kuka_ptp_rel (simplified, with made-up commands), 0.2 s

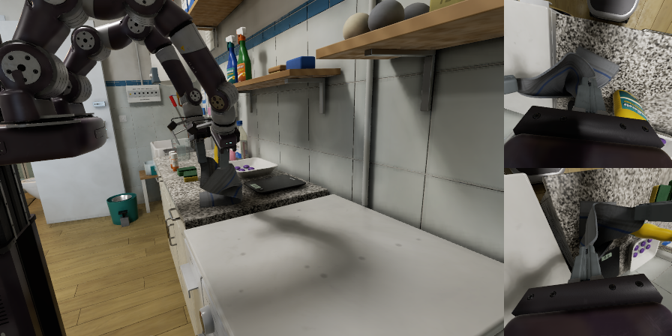R joints 4 28 47 75 50 38 -45, 479 -110 180, 7 47 -88, 1 88 47, 3. L joints -15 36 26 94 31 22 -14, 446 41 168, 2 -21 -98, 0 98 -21, 3. Torso joints 876. Camera 233 -906 357, 38 89 -24, 91 -41 -6

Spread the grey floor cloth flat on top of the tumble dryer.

R: PTP_REL {A1 3.11, A2 -5.90, A3 -1.88, A4 5.53, A5 -8.53, A6 -0.79, A7 4.29}
R: GRIP(0.0)
L: PTP_REL {A1 -1.51, A2 -4.13, A3 -0.67, A4 1.34, A5 2.88, A6 2.71, A7 -0.29}
L: GRIP(2.4)
